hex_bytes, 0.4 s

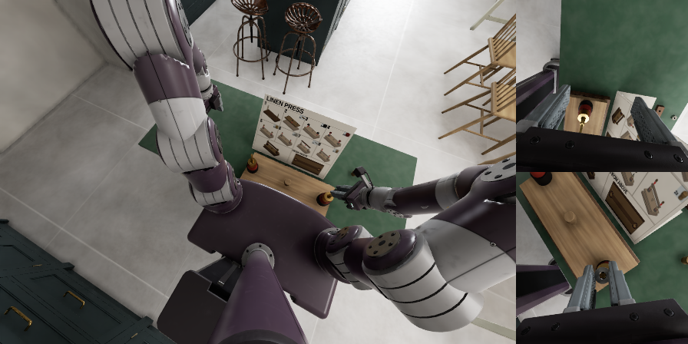R 304 641 169, -30 88 36, 78 0 63, 22. L -177 550 442, 0 100 0, 44 0 90, 92. Base. Camera 859, 0 93 36, 100 0 0

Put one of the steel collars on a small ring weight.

7DE803853800800800FF880080080080080080005A800800800
